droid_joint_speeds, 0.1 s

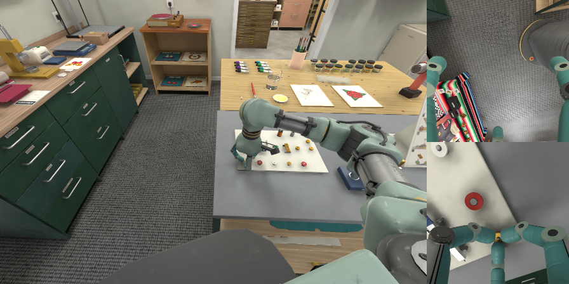R joints 62 49 -69 104 110 -115 -13, 479 -277 15, 1 0 -100, -20 98 0, 10, tips 0 -12 132, 12 6 132, -11 7 132. L joints 3 135 5 100 -79 109 -115, 336 444 397, 0 0 -100, 0 -100 0, 142, tips 0 82 147, 71 -41 147, -71 -41 147. Torso joints 409. Base. Head -18 45. Camera 102 -25 567, 67 -22 -71, -31 -95 0

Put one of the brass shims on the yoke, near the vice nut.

[0.25, 0.07, -0.06, 0.11, 0.30, -0.17, 0.17, 1.00, 0.000, 0.000, 0.000, 0.000, 0.000, 0.000, 0.000, 0.000, 0.000, 0.01, 0.00, 0.00, 0.00, 0.00, 0.00, 0.00, 0.00, 0.000, 0.000, 0.000, 0.000, 0.000, 0.000, 0.000, 0.000, 0.000, 0.000, 0.000, 0.000, 0.00, 0.00, 0.00]
